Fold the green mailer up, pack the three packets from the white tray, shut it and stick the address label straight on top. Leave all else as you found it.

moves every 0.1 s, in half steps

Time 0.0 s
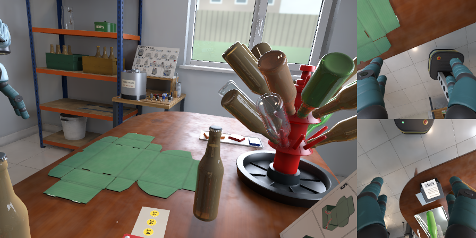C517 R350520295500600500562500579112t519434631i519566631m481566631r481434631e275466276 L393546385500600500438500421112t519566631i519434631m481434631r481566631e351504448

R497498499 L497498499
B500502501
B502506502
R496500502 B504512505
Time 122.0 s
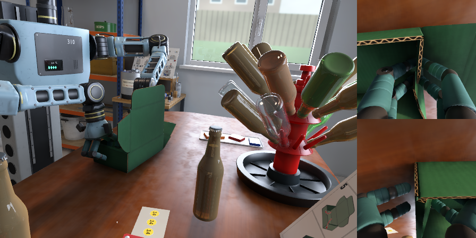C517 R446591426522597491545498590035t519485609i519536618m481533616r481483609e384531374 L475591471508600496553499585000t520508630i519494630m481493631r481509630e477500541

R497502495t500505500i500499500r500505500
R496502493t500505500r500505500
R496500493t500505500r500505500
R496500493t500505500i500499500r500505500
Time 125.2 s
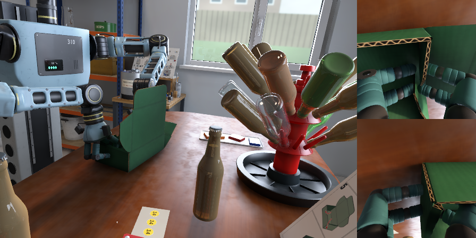C517 R446592425523597491544497590003t519504604i519523612m481522611r481504603e382532374 L475592472509599495553499585001t519513609i519495605m481493607r481508607e477500541

Lt500485488i500512488m500513488r500487487
Lt500492496i500503499m500507495r500492494
Lt500495499i500499502m500503498r500496498
Lt500499501i500497503m500501500r500499500
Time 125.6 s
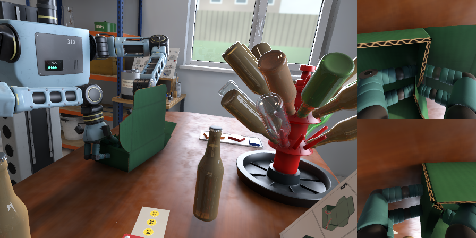C517 R446592425523597492544497590003t519504604i519523612m481523611r481504603e382532374 L475592472509599495553499585000t519510608i519495605m481493607r481508607e477500541

Lt500500501i500497503m500499501
Lt500501501i500497503r500500499
Li500498502m500499500r500500499
Rt500509492i500478484 Lr500501500
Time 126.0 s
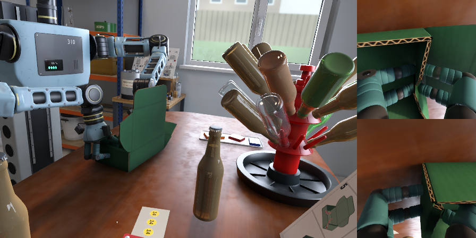C517 R446592425523597492544497590003t519504604i519523612m481523611r481504603e382532374 L475592472509599495553499585003t519511609i519492608m481491608r481510608e477500541

Li500498501
Lt500500499m500499500
Lm500499501
hold
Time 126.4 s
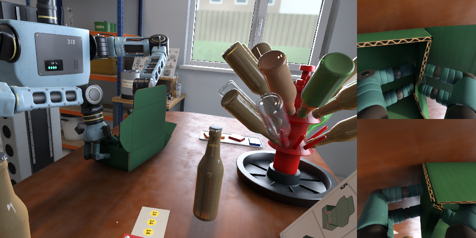C517 R446593425523597491544497590003t519504604i519523612m481523611r481504603e382532374 L475592472509599495553499585004t519511609i519490609m481490608r481510608e477500541

Lt500499500r500500501
hold
hold
Rr500515486
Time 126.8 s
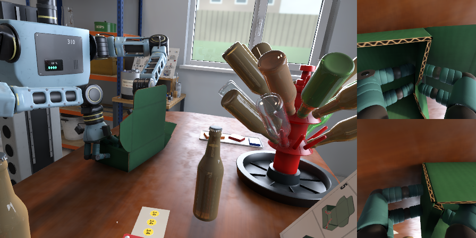C517 R446593425523597491544497590003t519504604i519523612m481523611r481504603e382532374 L475592472509599495553499585004t519510609i519490609m481490609r481510609e477500541

hold
hold
hold
hold
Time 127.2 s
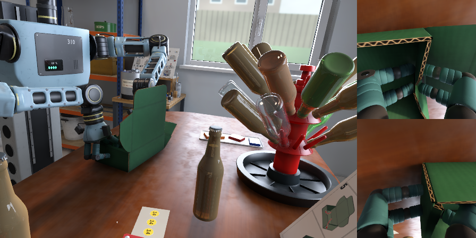C517 R446593425523597492544497590003t519504604i519523612m481523611r481504603e382532374 L475592472509599495553499585004t519510609i519490609m481490609r481510609e477500541

hold
hold
hold
hold
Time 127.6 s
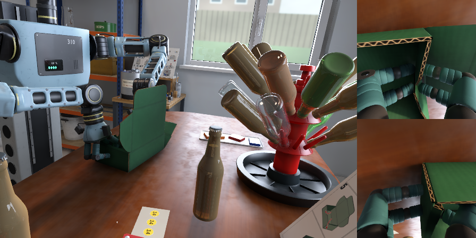C517 R446593425523597492544497590003t519504604i519523612m481523611r481504603e382532374 L475592472509599495553499585004t519510609i519490609m481490609r481510609e477500541

Rt500510491i500478485r500515485
hold
hold
hold
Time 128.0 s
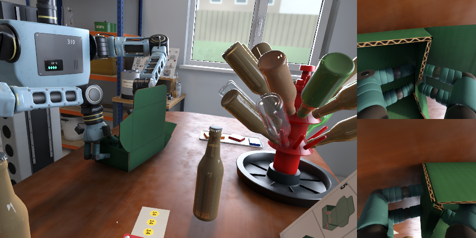C517 R446593425523597492544497590003t519504603i519523612m481523611r481504603e382532374 L475592472509599495553499585004t519510609i519490609m481490609r481510609e477500541

hold
hold
Lt500502502i500498502m500498502r500502502
Lt500512507i500488507m500488507r500511507
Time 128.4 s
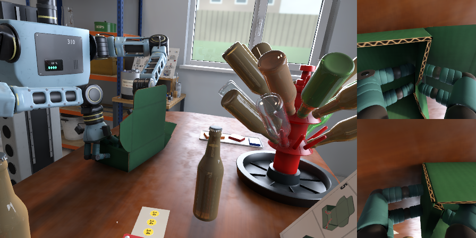C517 R446593425523597492544497590003t519504603i519523612m481523611r481504603e382532374 L475592472509599495553499585005t519511610i519490609m481489610r481511610e477500541

Lt500523511i500476511m500476511r500523511
Lt500525510i500473510m500474510r500526510
hold
Rt500510490i500479486 Li500489503
